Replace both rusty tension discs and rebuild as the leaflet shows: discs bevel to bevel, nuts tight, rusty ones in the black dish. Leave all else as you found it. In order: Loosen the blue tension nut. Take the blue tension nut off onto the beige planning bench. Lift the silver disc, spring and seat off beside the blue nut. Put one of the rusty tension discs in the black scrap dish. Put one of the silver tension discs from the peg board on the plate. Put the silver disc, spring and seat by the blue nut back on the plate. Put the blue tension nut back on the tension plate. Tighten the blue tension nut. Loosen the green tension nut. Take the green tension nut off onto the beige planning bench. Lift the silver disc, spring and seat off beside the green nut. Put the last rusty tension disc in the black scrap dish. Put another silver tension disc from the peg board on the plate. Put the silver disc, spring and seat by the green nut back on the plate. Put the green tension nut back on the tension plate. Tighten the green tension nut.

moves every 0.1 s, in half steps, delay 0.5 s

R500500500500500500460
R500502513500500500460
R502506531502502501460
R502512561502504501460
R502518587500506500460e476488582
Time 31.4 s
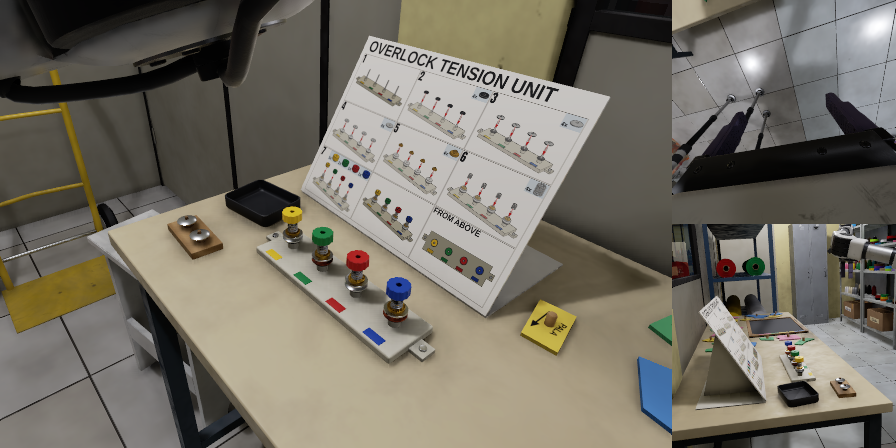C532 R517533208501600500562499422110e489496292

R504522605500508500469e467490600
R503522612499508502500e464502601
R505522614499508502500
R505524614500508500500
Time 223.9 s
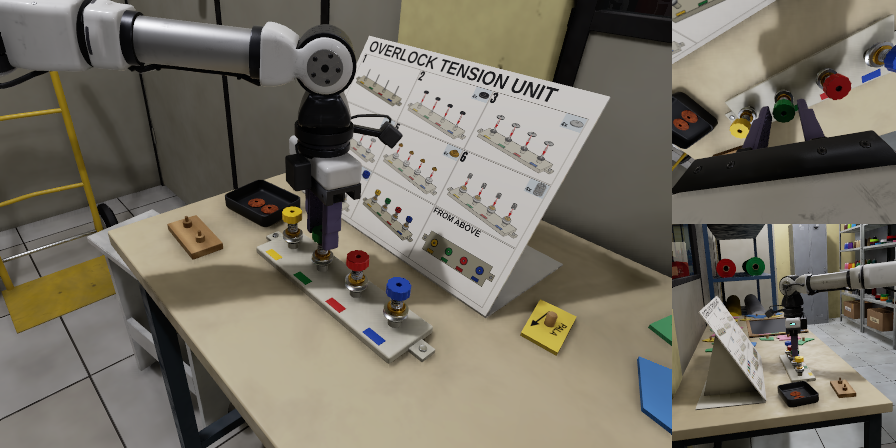C532 R500586379500600500546500411037e410521369

R500498500500392500500
R500498500500380500500
R500500500499376502500
R500500500499376502500
R500500500499376502500
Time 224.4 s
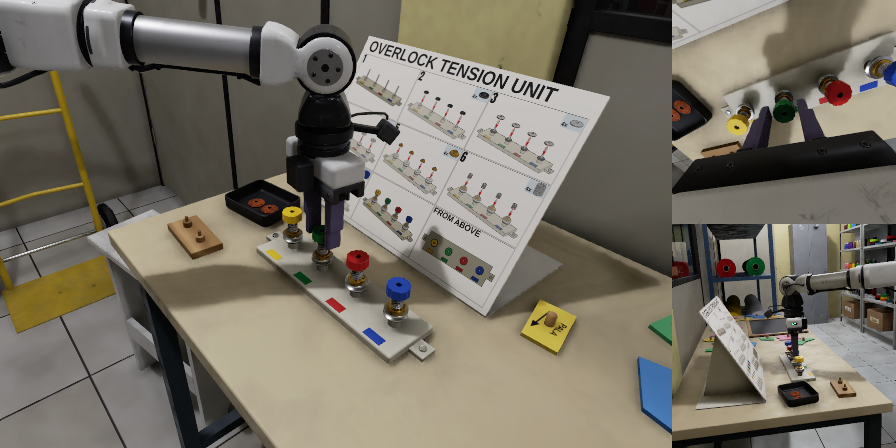C532 R500586379501600500567499425037e410520369

R500500500500376500500
R500500500500376500500
R500500500500376500500
R500500500499376502500e500502500
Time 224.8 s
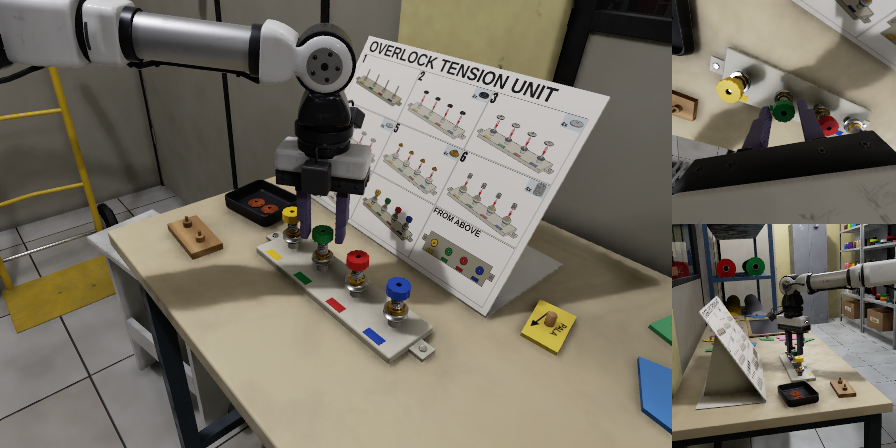C532 R500586379501600500600499499037e410519369

R500500500499376502500
R500500500500376500500
R500498500502376501500
R500498500502376501500
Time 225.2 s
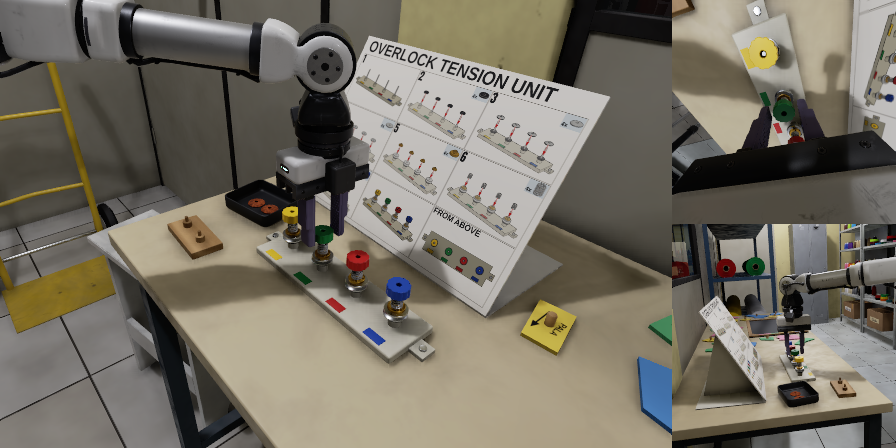C532 R500586379501600500565500576037e410518369

R500500500499376502500
R500500500499376502500
R500500500500376500500
R500498500500376500500
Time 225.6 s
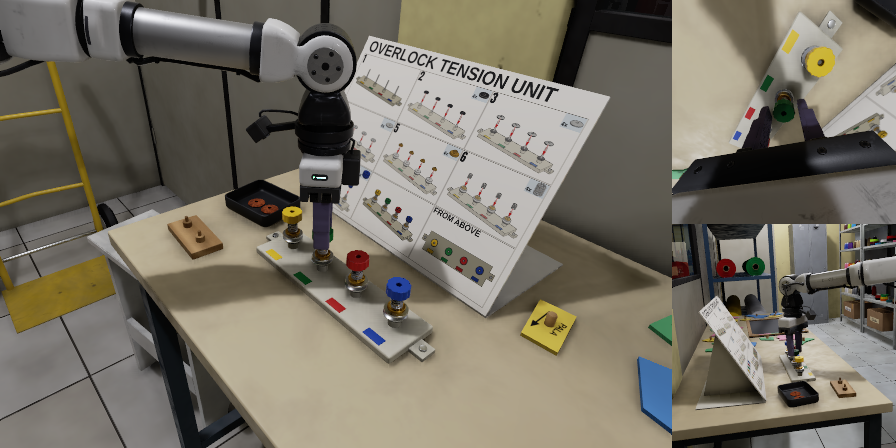C532 R500586379501600500485501599037e410517369

R500500500500376500500
R500500500499376502500
R500500500499376502500
R500498500499380502500
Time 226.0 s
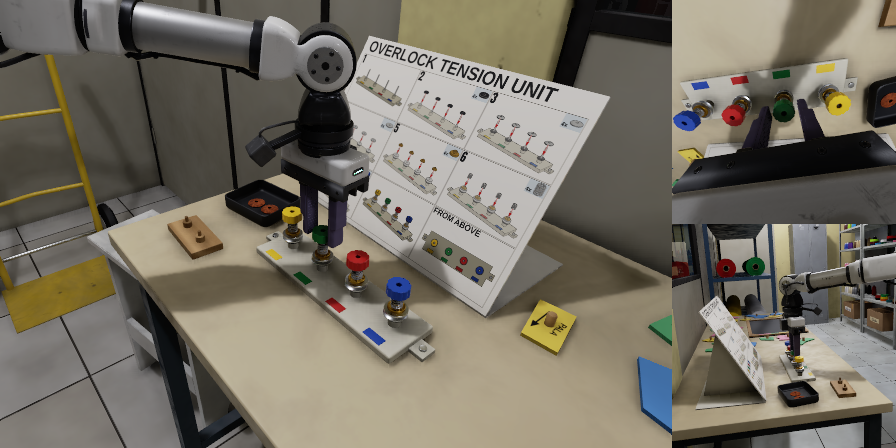C532 R500586379500600499415501552037e411515369

R500498500502398501500
R500500500502422501484
R500500500500456500500
R500500500
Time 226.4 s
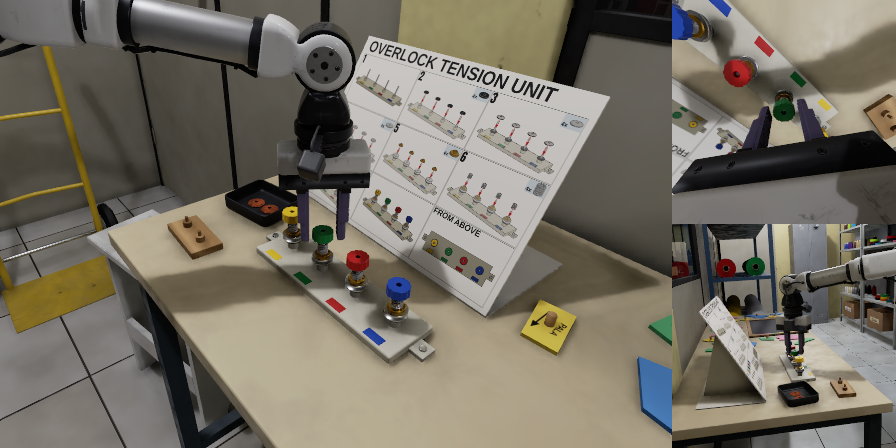C532 R500586379501600499405501469037e411512368

hold
hold
hold
hold
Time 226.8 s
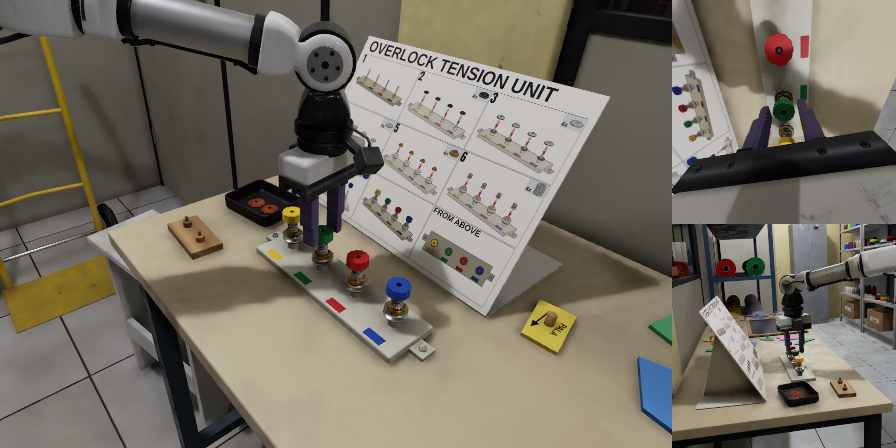C532 R500586379501600500444500417037e411510368

hold
R500500500500526500500
R500500500500556500500
R500500500500588500500e496516502
R500500500500610500500
R500500500500622500500
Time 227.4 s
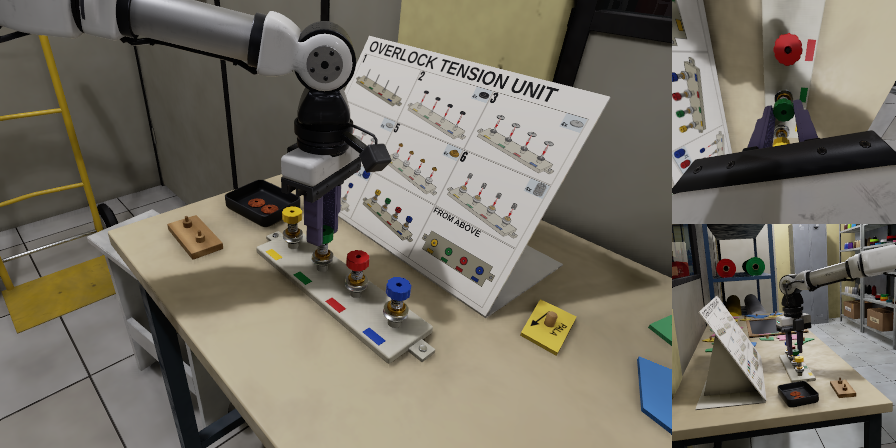C532 R500586379501600500446500416027e411510368

R500500500501624498500
R500500500500624497500
R500500500498624499500
R500500500498624499500
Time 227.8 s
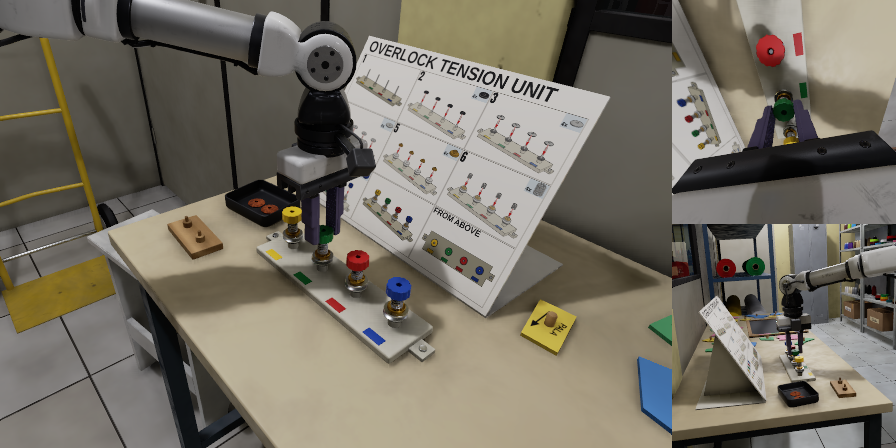C532 R500586379501600500415500447027e411512368

R500500500501624498500
R500500500501624498500
R498500499500624497500
R498500499498624499500
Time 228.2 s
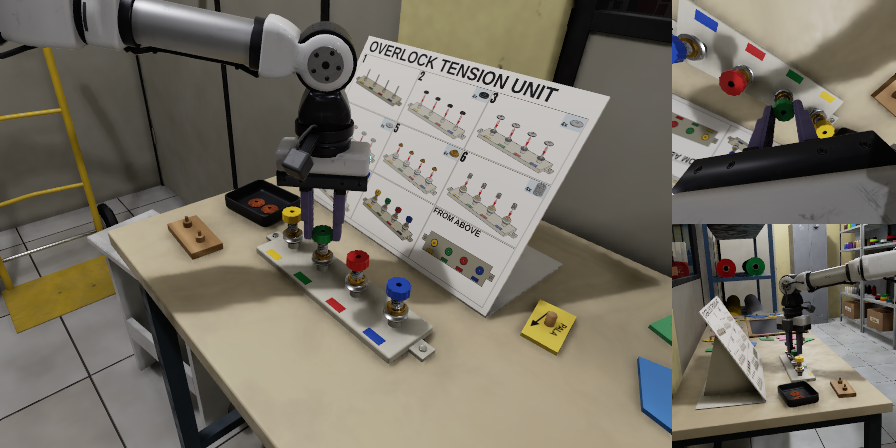C532 R500586379501600500405501530027e411514369

R498500499498624499500
R500502500500624500500
R500502500500624500500
R500502500500624500500
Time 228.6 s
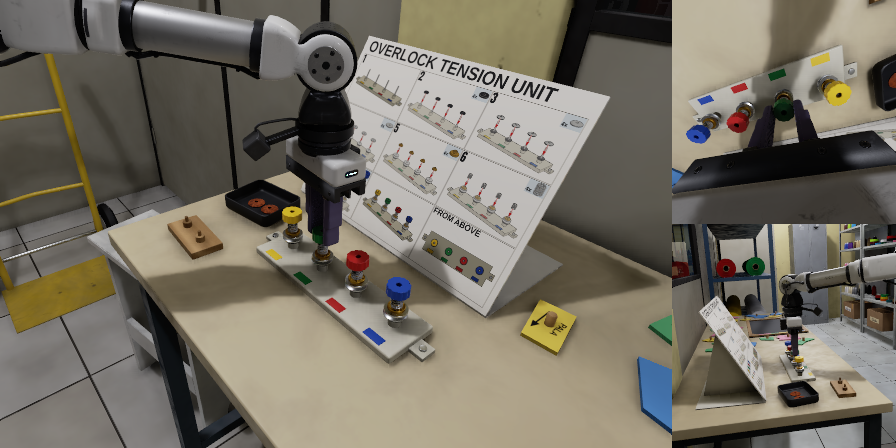C532 R500586379500600500461500592027e410516369

R500502500500624500500
R500502500498624499500
R500502500498624499500
R500502500501624498500
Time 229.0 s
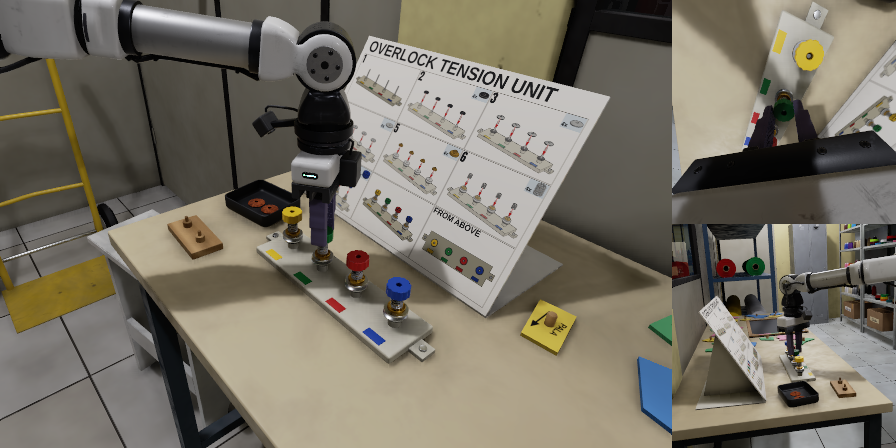C532 R500586379501600500545500589027e410518369

R500502500501624498500
R500502500501624498500
R500502500500620497500
R500502500500602497500e494512501
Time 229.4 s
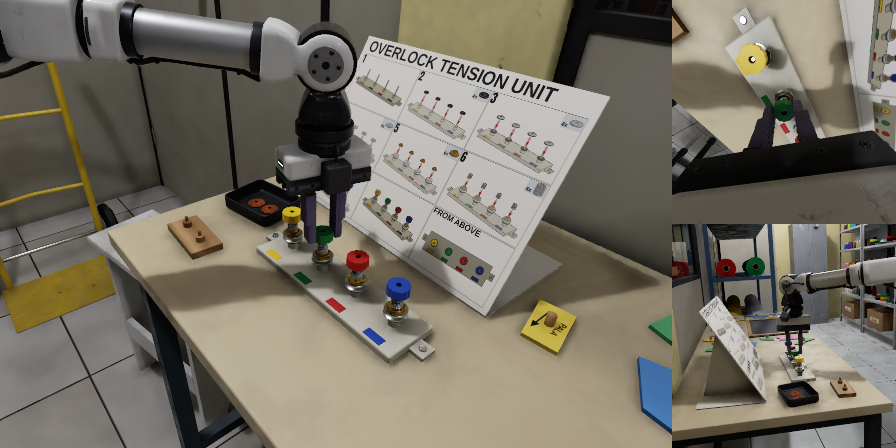C532 R500586379501600499597500523027e410519369

R500502500498578499511
R500500500500544500500
hold
R500500500
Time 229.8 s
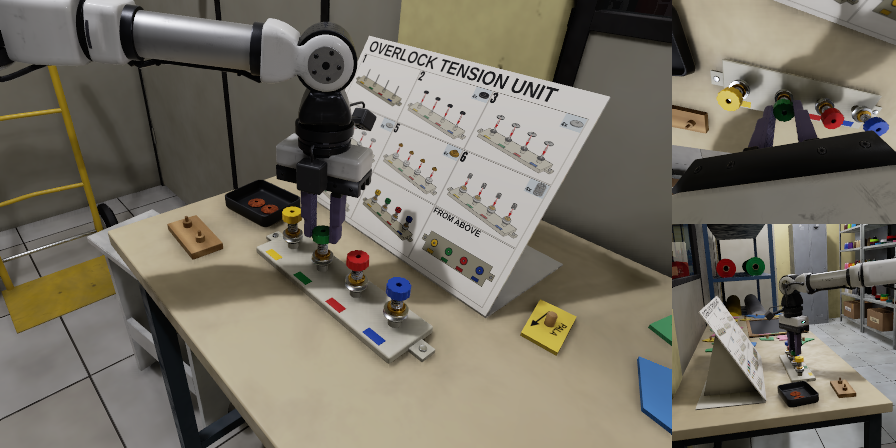C532 R500586379500600500581500441026e410519369

R500500500498500499500
hold
hold
hold
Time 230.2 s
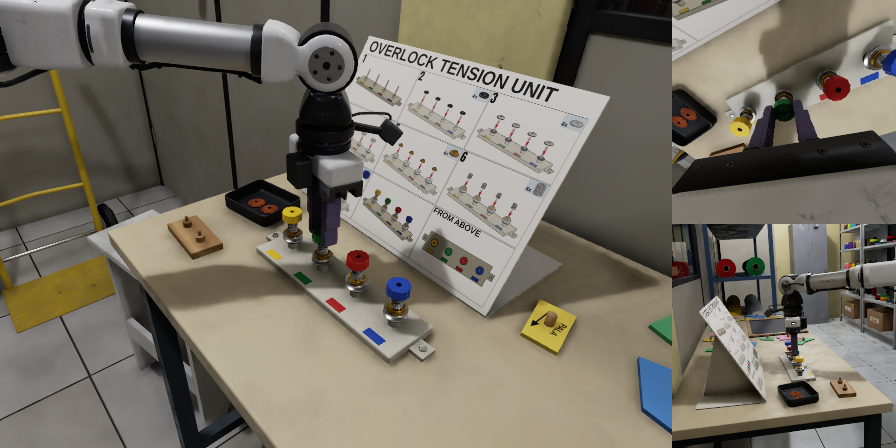C532 R500586379500600500546500411037e410521369

R500500500500474500500
R500500500500444500500
R500500500500410500500
R500500500502390501500
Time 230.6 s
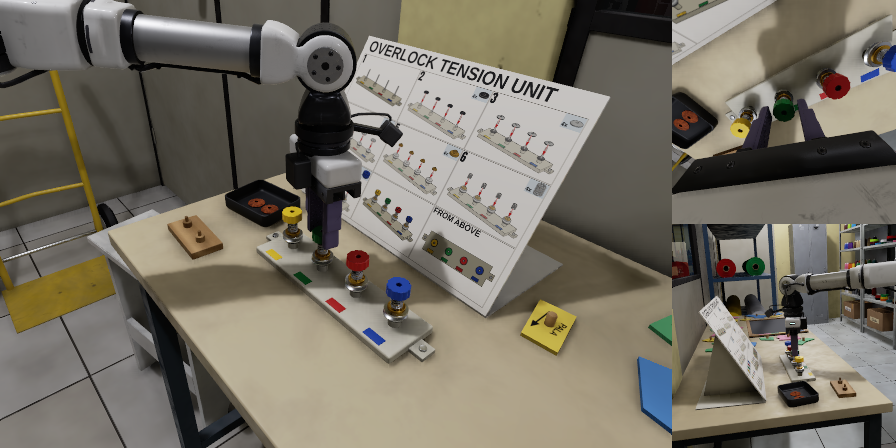C532 R500586379500600499546499411037e410521369

R500500500500380503500
R500500500499376502500
R500500500500376500500e497502500
R500500500500376500500
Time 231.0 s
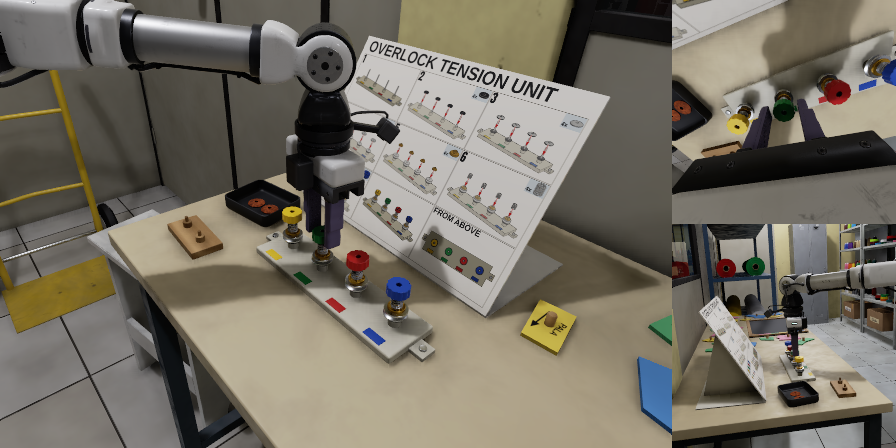C532 R500586379501600499566499425037e410520369

R500500500500376500500
R500502500499376502500
R500500500499376502500
R500500500500376500500
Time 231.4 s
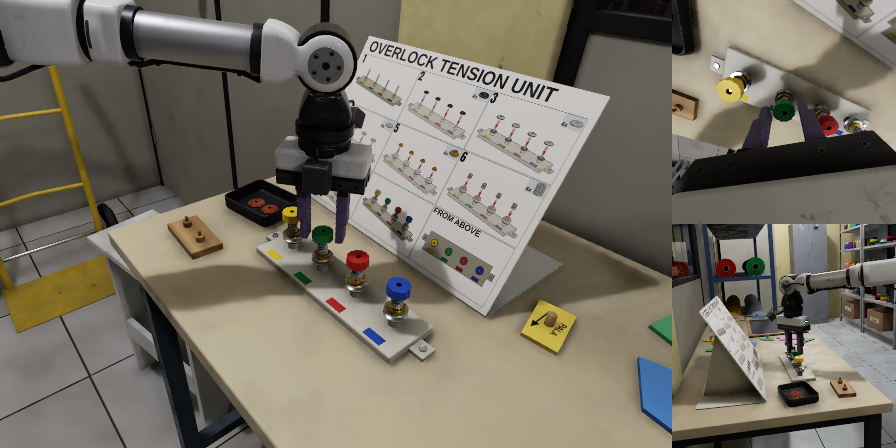C532 R500586379501600500600499500037e410519369

R500500500500376500500
R500500500500376500500
R500498500499376502500
R500498500499376502500
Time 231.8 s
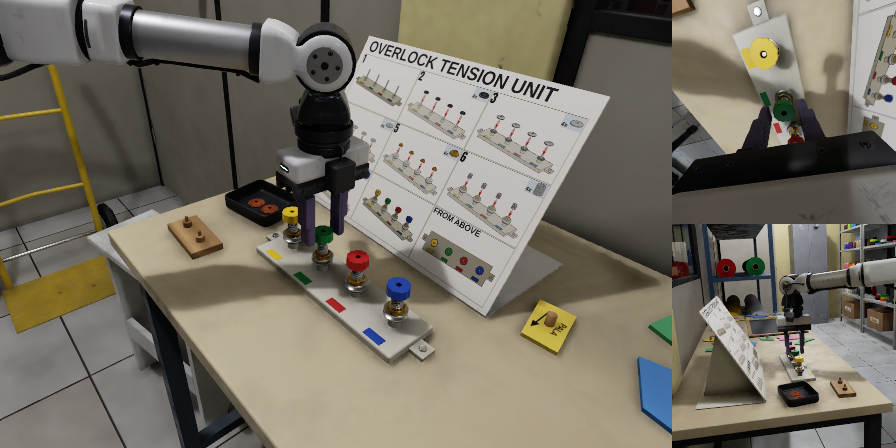C532 R500586379501600499565500576037e410518369

R500500500499376502500
R500502500502376501500
R500500500502376501500
R500498500500376500500e500496500
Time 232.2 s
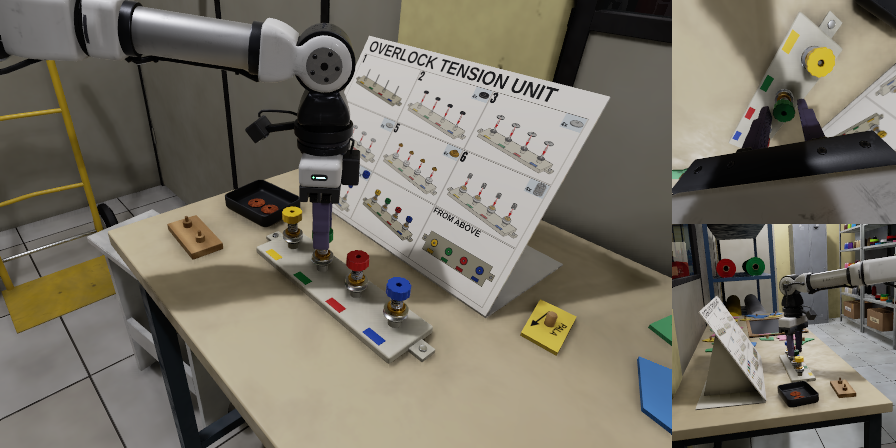C532 R500586379501600500484501599037e410517369

R500500500499376502500
R500502500499378502500
R500500500499378502500
R500500500500380500500
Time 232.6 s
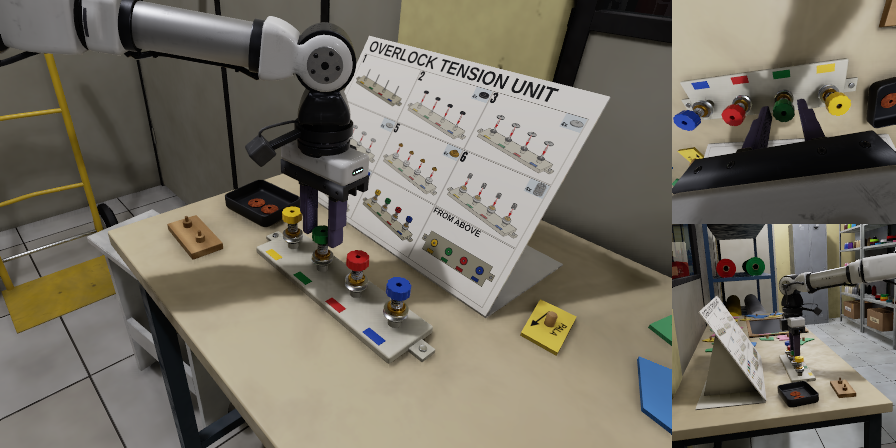C532 R500586379501600500415501552037e411514369

R500500500500396500500
R500500500502422501484
R500500500499456502500
hold
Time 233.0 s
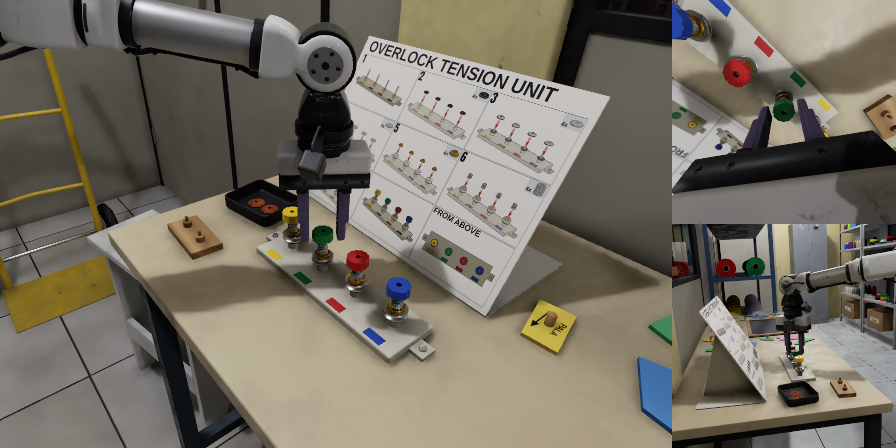C532 R500586379501600499405500469037e411513368

R500500500500498500500
hold
hold
R501500498500500500493
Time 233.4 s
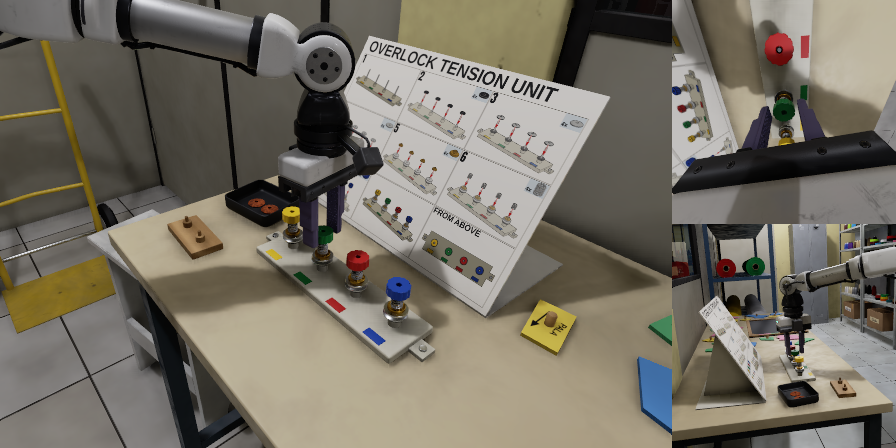C532 R500586379501600500443500418037e411511368

R501500498500500500504
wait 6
R501500498500526500500
R501500498501556498500
R501500498501590498500
R501500498500612497500
R501500498498622499500
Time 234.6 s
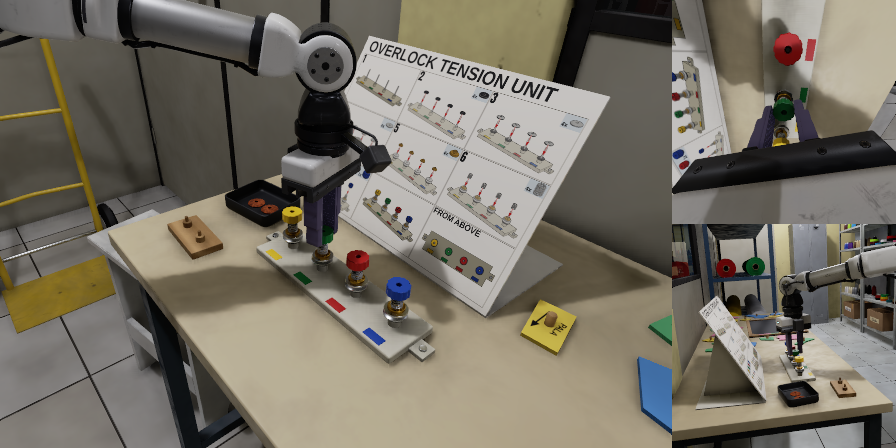C532 R500586379500600500446500416028e411511368

R501500498500624497500
R501500498501626498500
R500500497500626497500
R500500497498626499500e496518502
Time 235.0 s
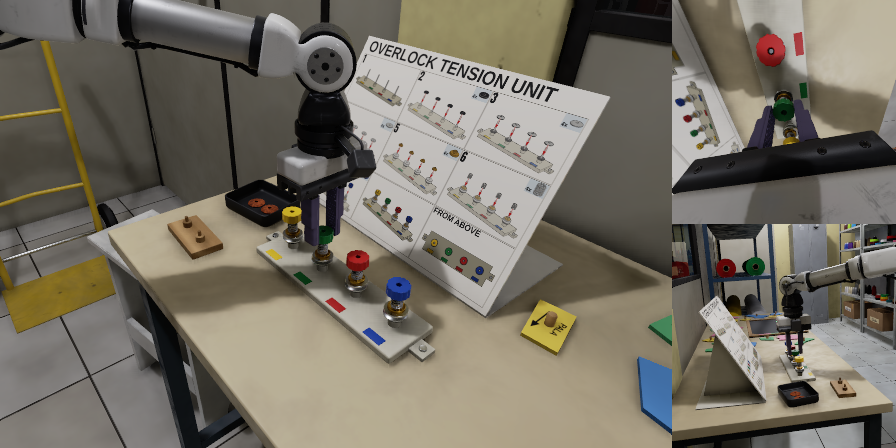C532 R500586379500600500415500447028e411512368

R498500499498626499500
R498500499498626499500
R498500499498626499500
R498500499498626499500
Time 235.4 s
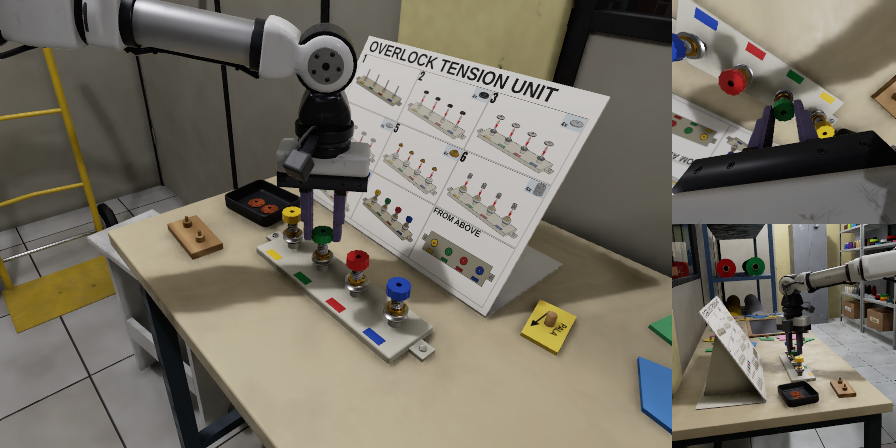C532 R500586379500600500404500529028e411514369

R498500499498624499500
R498500499498624499500
R498500499498624499500
R498500499498624499500
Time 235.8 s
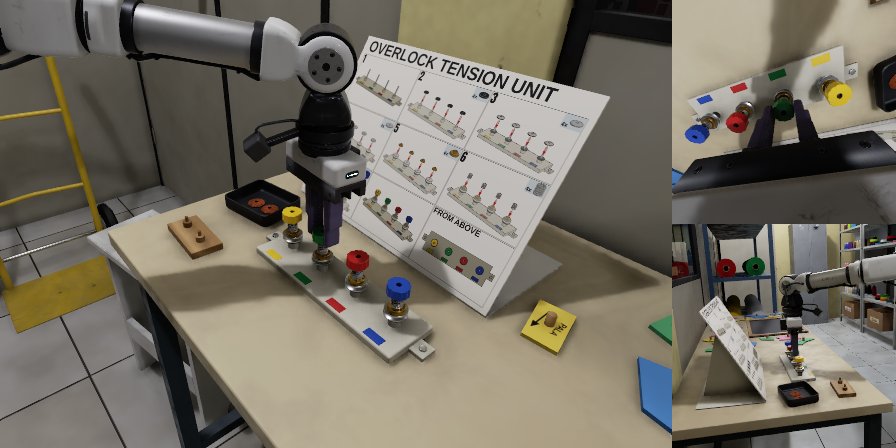C532 R500586379500600500461500592028e411517369

R500500500500624500500
R499500502501624498500
R499500502501624498500
R499500502501624498500
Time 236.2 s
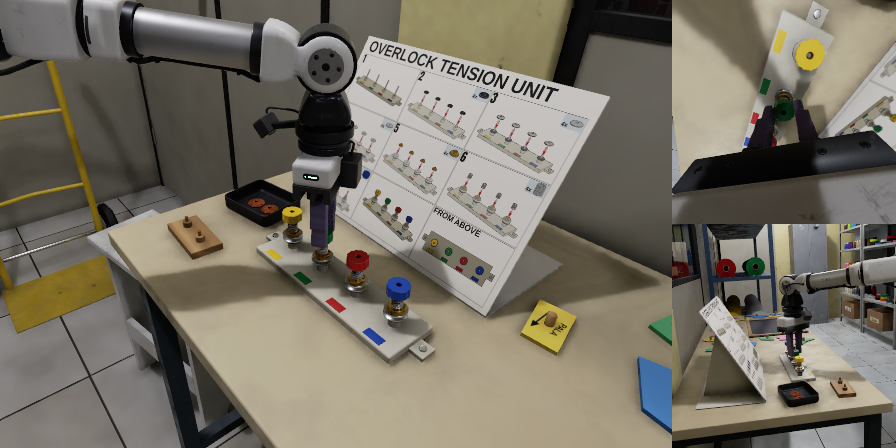C532 R500586379501600500545500589028e410518369

R500500500501624498500
R500500500500624497500
R500500500498620499500
R500500500498602499500
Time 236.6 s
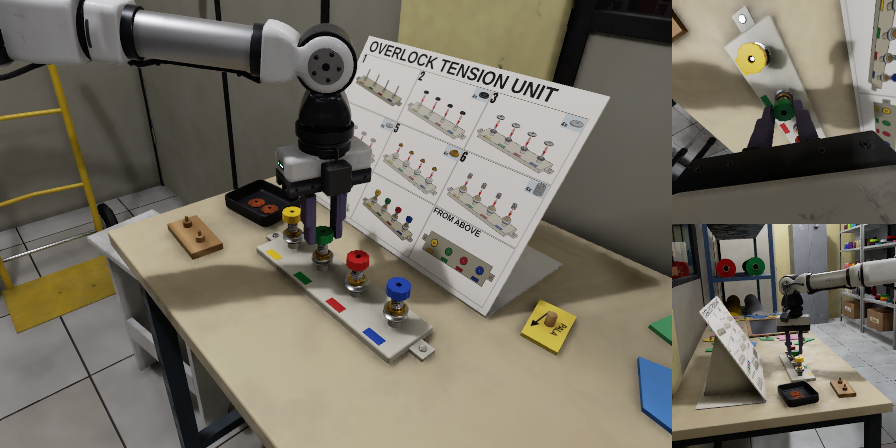C532 R500586379501600500597499523028e410519369

R500500500501578498510
R500500500501544498509
hold
hold
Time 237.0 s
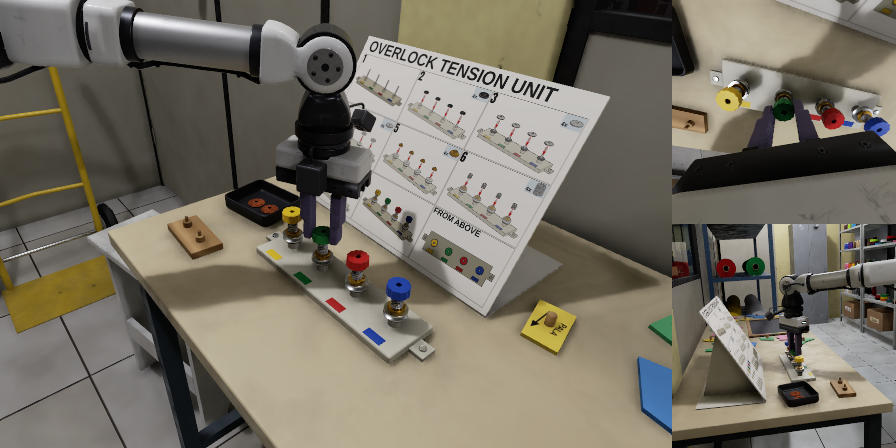C532 R500586379501600500581499441028e410520369

hold
hold
hold
hold
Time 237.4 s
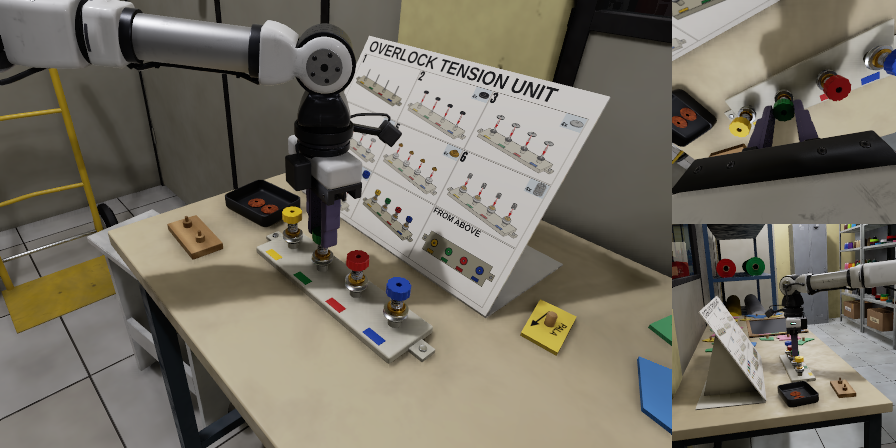C532 R500586379501600500546500411028e410520369

R500500500499474502500
R500500500499444502500e500508500
R500500500500412500500
R500500500500390500500
R500500500500380500500
R502500501500376500500
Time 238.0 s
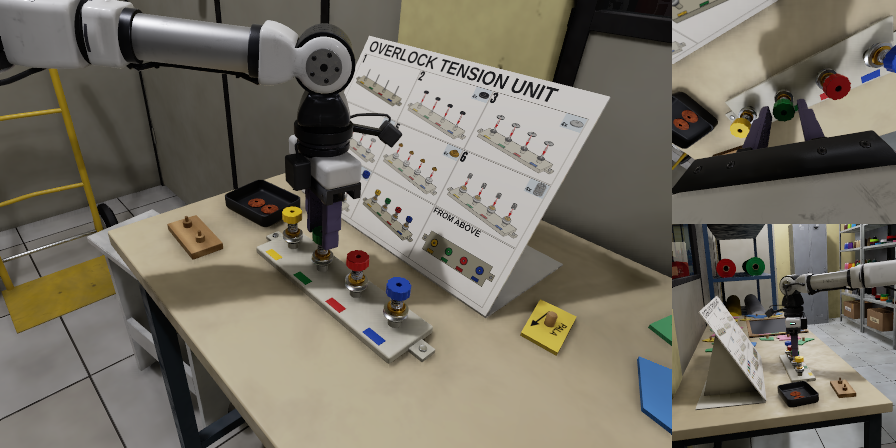C532 R500586379501600500547500412037e410520369

R500500500500376500500
R500500500499376502500
R500500500499376502500
R500500500499376502500
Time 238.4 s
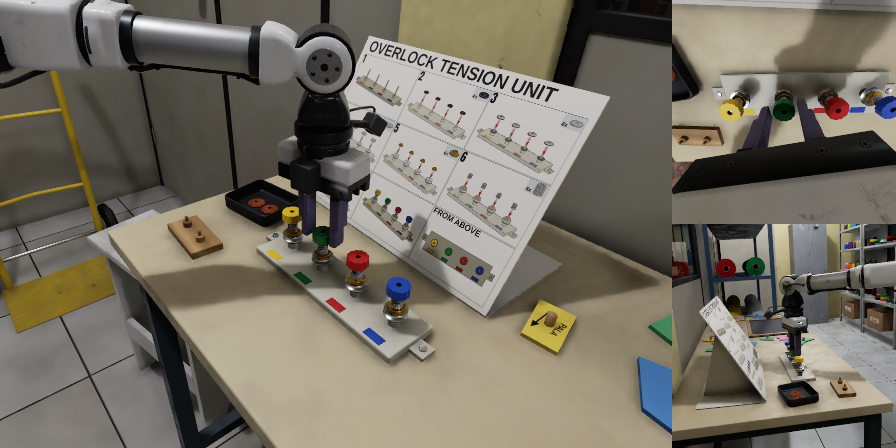C532 R500586379501600500591499458037e410520369

R500500500500376500500
R500500500500376500500
R500500500500376500500
R500500500500376500500
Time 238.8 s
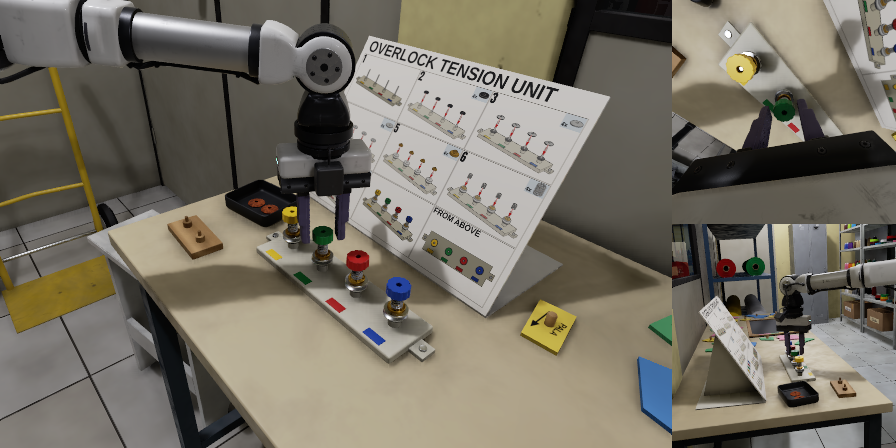C532 R500586379501600500591500542037e410519369

R500500500499376502500
R500500500499376502500
R500500500499376502500
R500500500502378501500
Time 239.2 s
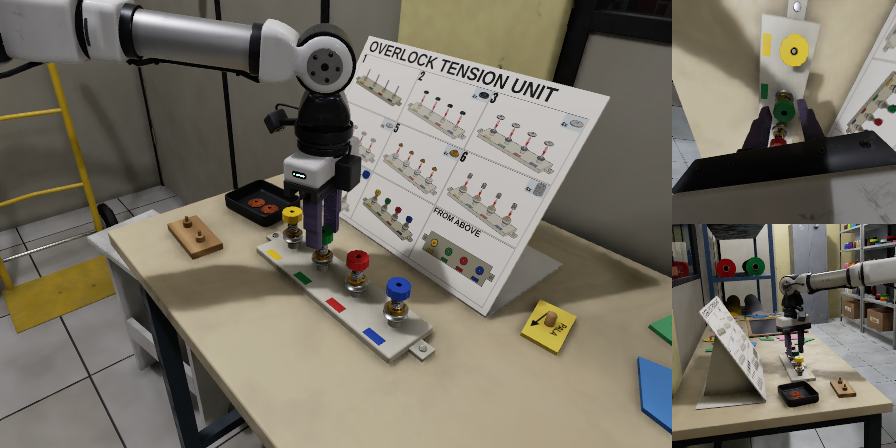C532 R500586379501600500527500596037e410518369

R500500500502378501500
R500500500500376500500e503496500
R500500500499376502500
R500500500499376502500
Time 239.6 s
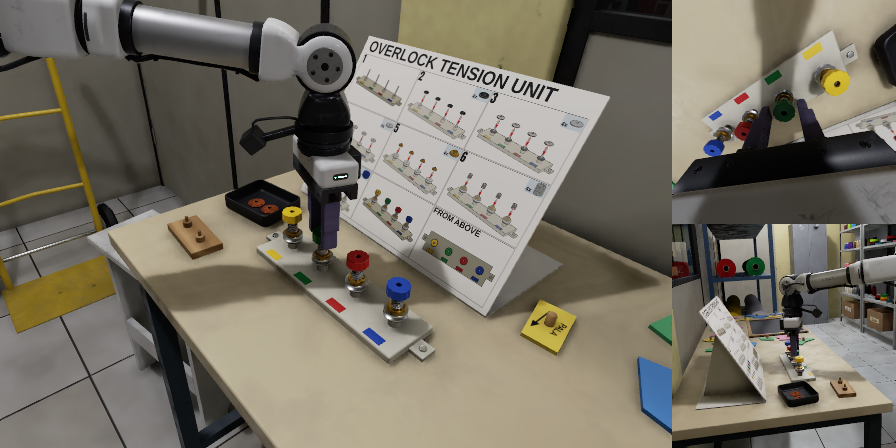C532 R500586379501600499444501583037e410516369

R500498500500376500500
R500500500500380500500
R500500500500398500500
R500500500499422502484
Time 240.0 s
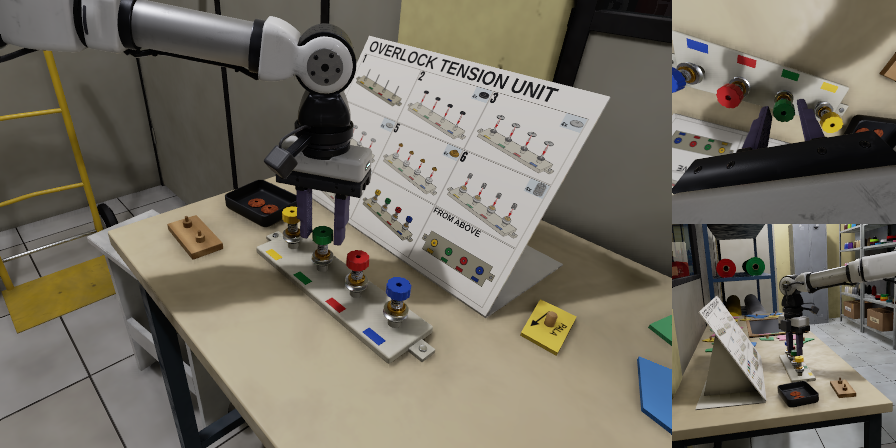C532 R500586379501600500401501512037e411514369

R500500500499456502500
R500500500500482500500
hold
hold
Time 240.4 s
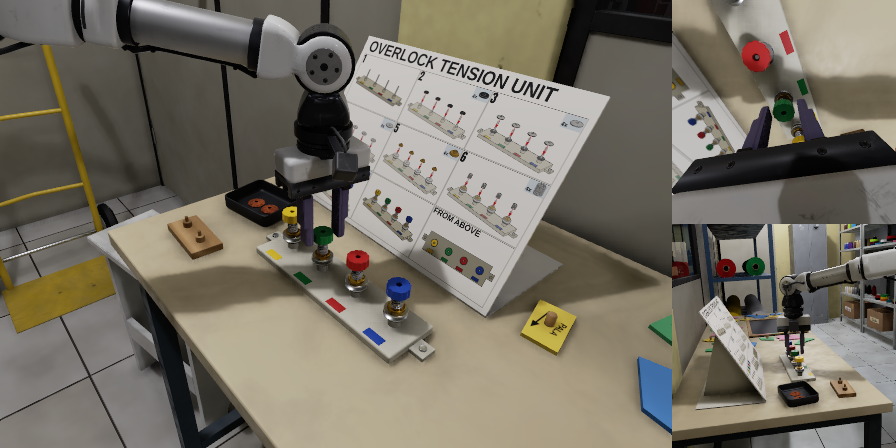C532 R500586379501600500425501434037e411512368

hold
hold
hold
R500500500500528500504
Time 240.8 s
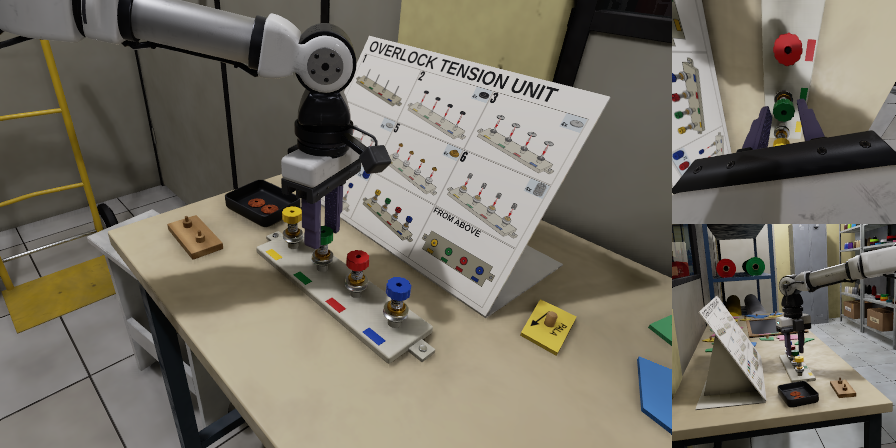C532 R500586379501600500446500416029e411511368

R500500500500558500500
R500500500500588500500
R500500500500608500500
R500500500501620498500e498520503
R500500500501624498500
R500500500500624497500
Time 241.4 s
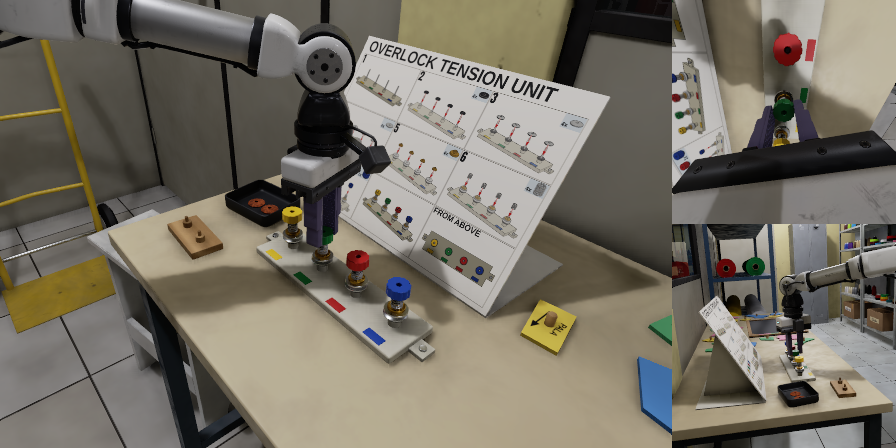C532 R500586379501600500436500423028e411512368

R500500500500624497500
R500500500500624497500
R500500500500624497500
R500500500500624497500
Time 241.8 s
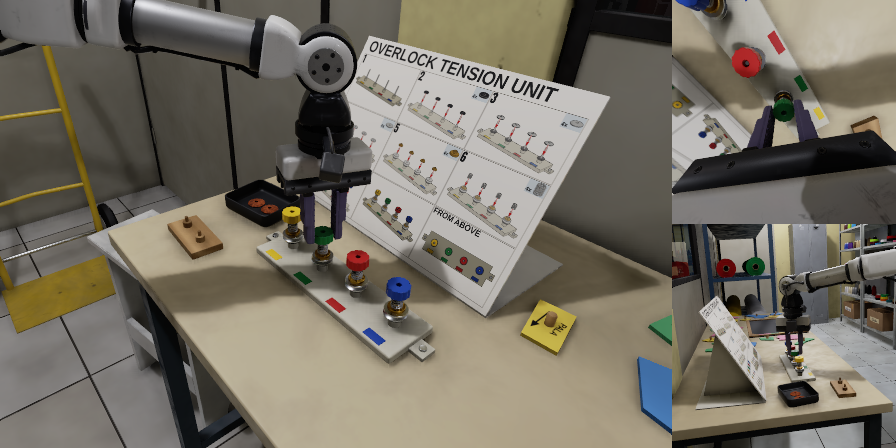C532 R500586379500600500401500487028e411515369

R498500499500624497500
R498500499498624499500
R498500499498624499500
R498500499500624500500
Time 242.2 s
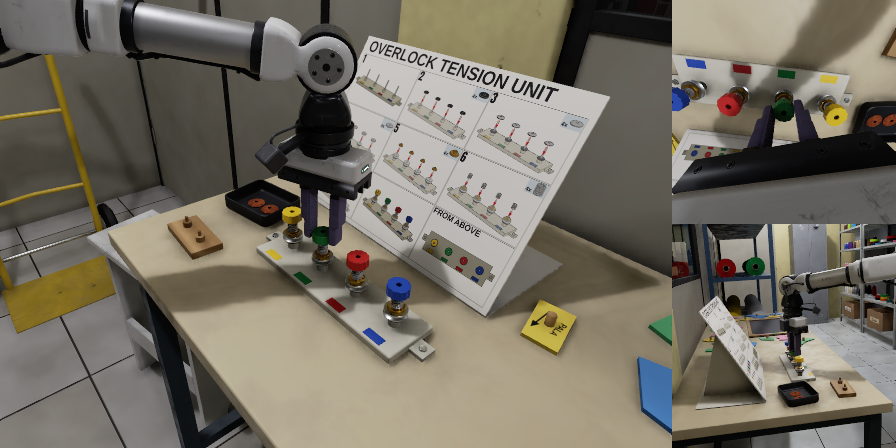C532 R500586379500600500426500567028e411516369

R500500500500624500500
R500500500500624500500
R500500500500624500500
R500500500500624500500
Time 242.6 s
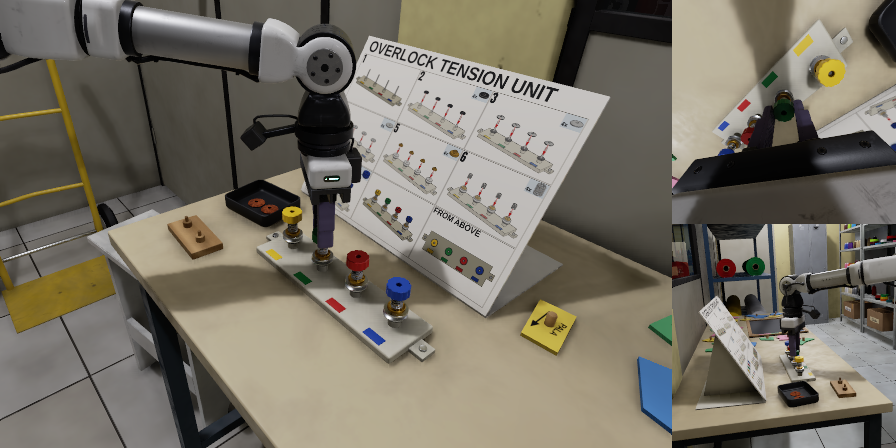C532 R500586379501600500503500600028e410518369

R500500500500624497500
R500500500500624497500
R500500500501624498500
R500500500501624498500
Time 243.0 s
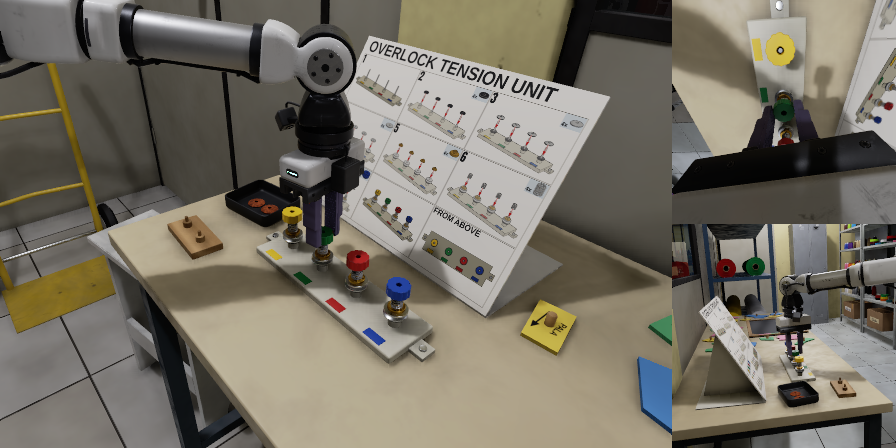C532 R500586379500600500578500562028e410519369

R500502500501620498500
R500500500500602500500e497514500
R500500500498578499510
R500500500498546499509
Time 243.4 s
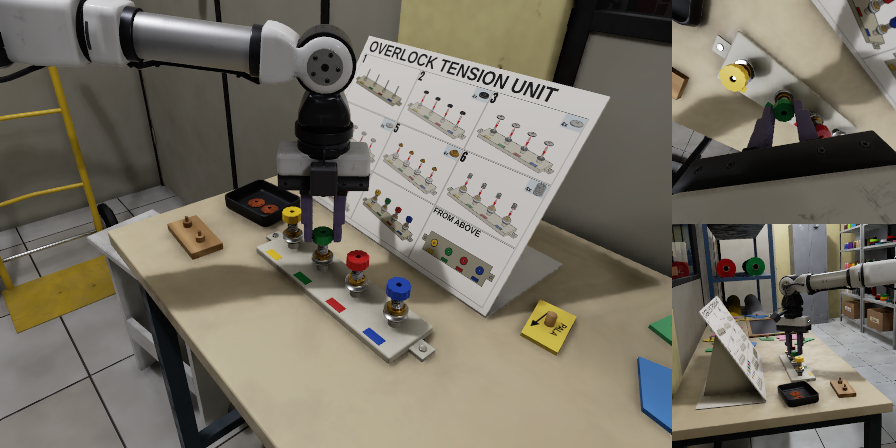C532 R500586379501600499598499481028e410520369

hold
hold
hold
hold
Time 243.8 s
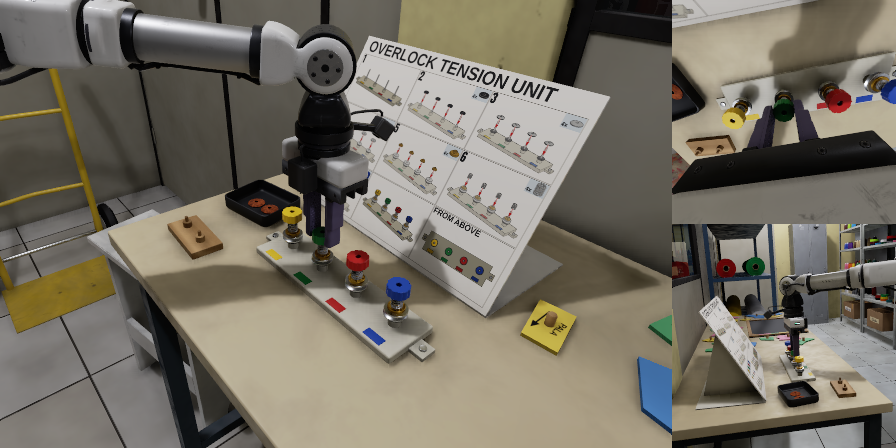C532 R500586379500600500557500418028e410522369

hold
hold
R500500500500474500500
R500500500500444500500
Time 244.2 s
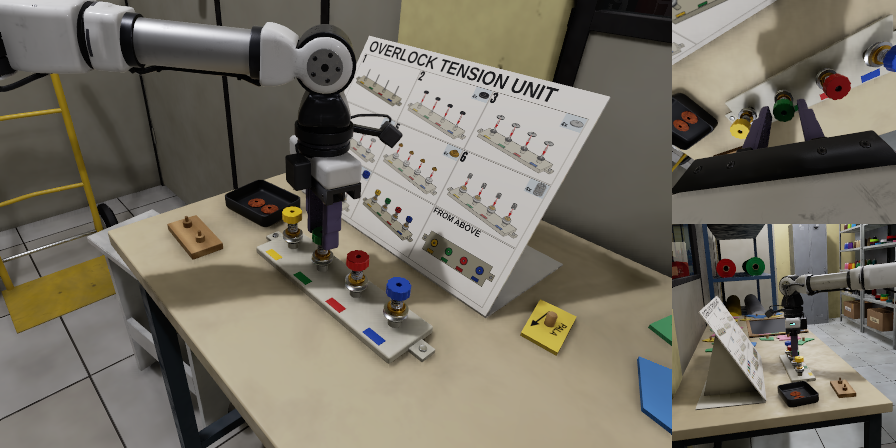C532 R500586379501600499546499411037e410522369

R500500500502410501500
R500500500500390503500
R500500500499380502500
R500500500500376500500
R500500500500376500500
R500500500500376500500
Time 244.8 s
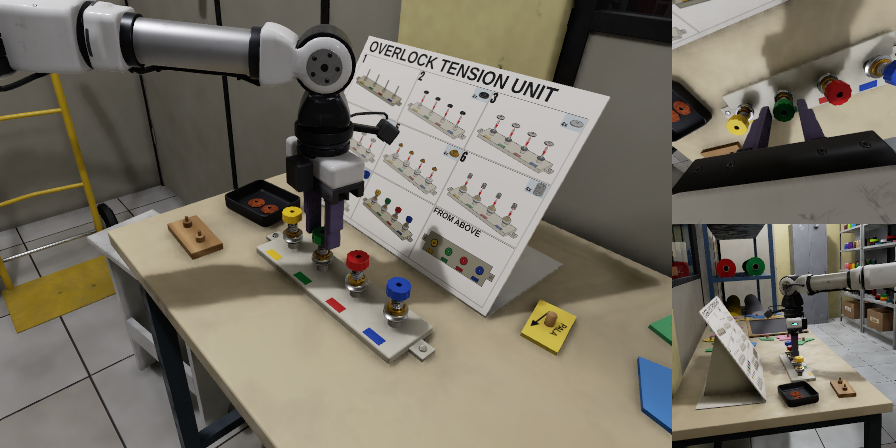C532 R500586379501600499566499425037e410521369

R500500500500376500500
R500500500499376502500
R500500500499376502500
R500500500500376500500
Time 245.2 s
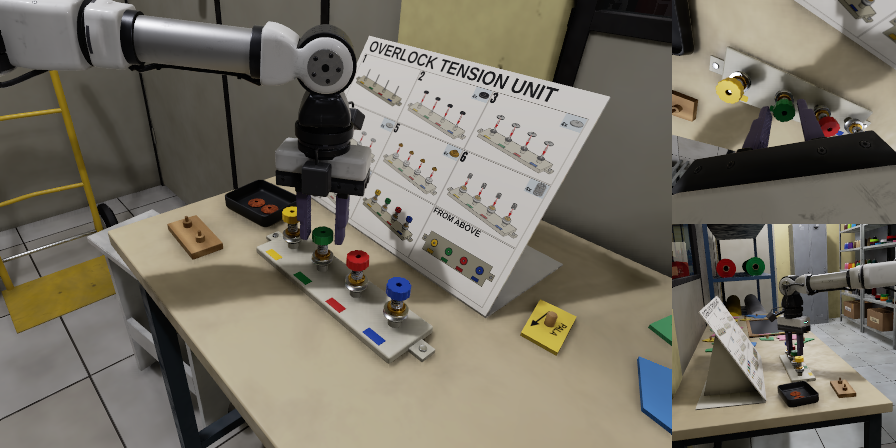C532 R500586379501600500600499500037e410520369

R500500500500376500500
R500500500500376500500
R500500500499376502500
R500500500499376502500
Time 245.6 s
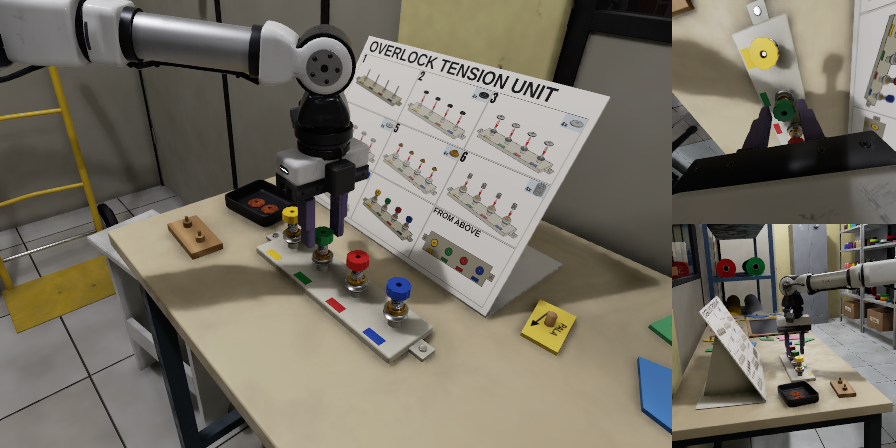C532 R500586379501600499565500576037e410519369

R500500500499376502500
R500500500502376501500
R500500500502376501500
R500500500500376500500
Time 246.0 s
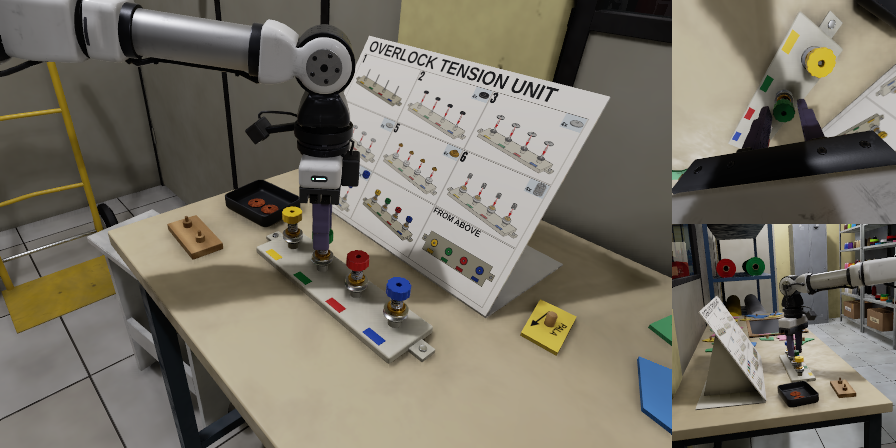C532 R500587379501600500484500599037e410517369

R500500500499376502500e498498499
R500500500499376502500
R500500500499378502500
R500498500500380500500
